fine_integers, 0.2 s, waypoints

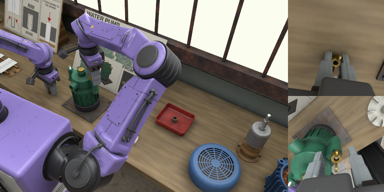R 427 0 188, 0 0 -100, -53 -85 0, 44. L 415 234 14, 0 0 -100, -14 -99 0, 16. Base. Camera -149 -490 863, 62 30 -72, 46 -89 2
42693,-21,18756,-30180,8678,-18,4411,41475,23442,1419,31320,-2250,52,1607,0,0,0

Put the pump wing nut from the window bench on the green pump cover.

42564,-256,19643,-30176,8673,-34,4411,41480,23439,1422,31321,-2248,58,40,3,1,0
